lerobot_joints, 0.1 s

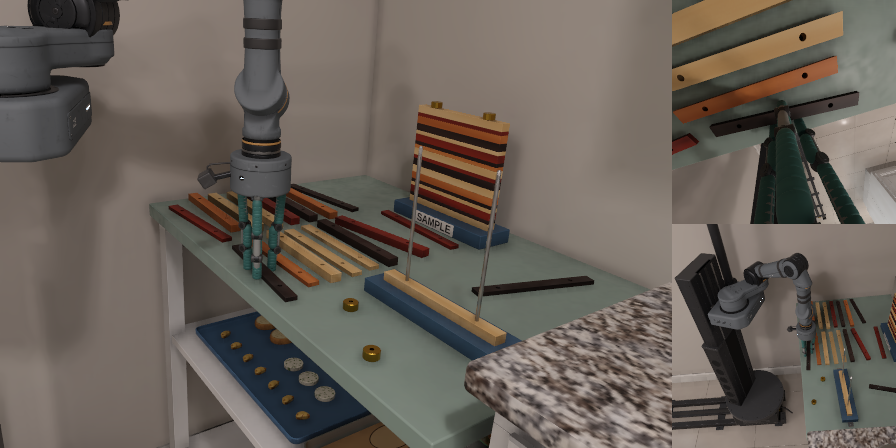R joints -55 75 57 122 3 1 -68, 427 32 15, -1 0 -100, 72 -69 -1, 32. Torso joints 839. Base. Camera 312 -924 442, 24 91 -34, 97 -23 5
{"j1.pos": -55.4, "j2.pos": 74.7, "j3.pos": 57.1, "j4.pos": 122.5, "j5.pos": 2.5, "j6.pos": 1.1, "j7.pos": -68.4, "grip.pos": 25, "t1.pos": 839.3, "forward.pos": 0.0, "left.pos": 0.0, "turn_left.pos": 0.0}

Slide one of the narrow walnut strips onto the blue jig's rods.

{"j1.pos": -57.3, "j2.pos": 76.9, "j3.pos": 52.1, "j4.pos": 123.1, "j5.pos": -0.8, "j6.pos": 6.0, "j7.pos": -67.8, "grip.pos": 18, "t1.pos": 839.5, "forward.pos": -0.2, "left.pos": -0.1, "turn_left.pos": 0.0}
